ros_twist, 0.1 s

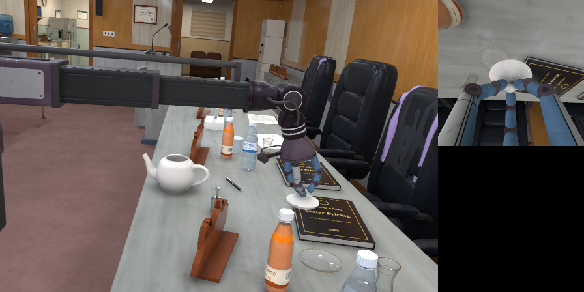R 113 -885 185, 2 -31 -95, 90 -41 16, 15, tips 0 -16 146, 13 7 146, -14 8 146. Camera -800 -568 547, 96 -9 -27, -7 -99 9

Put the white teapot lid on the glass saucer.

twist: {linear: {x: -0.114, y: -0.103, z: -0.003}, angular: {x: -0.04, y: 0.01, z: -0.13}}
gripper: {position: 0.001}
thumb: {thumb_x: 0.000, thumb_y: 0.000, thumb_z: 0.000}
index: {index_x: 0.000, index_y: 0.000, index_z: 0.000}
middle: {middle_x: 0.000, middle_y: 0.000, middle_z: 0.000}
